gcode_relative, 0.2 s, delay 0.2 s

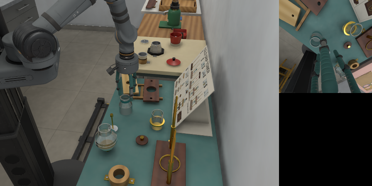R 439 17 890, 0 -1 -100, 94 -35 0, 65. Base. Camera 308 -861 1564, 16 78 -60, 98 -21 0

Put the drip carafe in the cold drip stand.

G91 G1 X-1.2 Y7.9 Z-2.2 A0.0 B0.0 C0.0 S79.7
